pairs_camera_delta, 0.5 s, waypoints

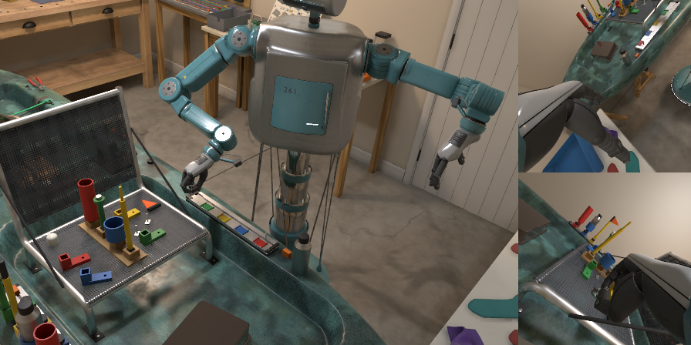R -233 69 1612, -32 89 33, -65 4 -76, 0, tips 18 37 106, 19 53 108, 7 44 63. L 522 -1 1345, 18 70 69, 78 -53 33, 96, tips 15 12 123, 21 -106 124, 4 -106 125. Base. Camera 1066, 6 -83 -55

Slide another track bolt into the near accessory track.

R: position x=+16 y=-25 z=+117 rotation rx=-4.8 ry=-8.9 rz=+6.3 thumb thumb_x=+0 thumb_y=+3 thumb_z=-2 index index_x=+1 index_y=-3 index_z=-2 middle middle_x=+0 middle_y=+0 middle_z=+0 | L: position x=+0 y=+0 z=+0 rotation rx=-0.1 ry=-0.3 rz=-0.3 | base forward=+0 left=+0 turn_left=+0.0
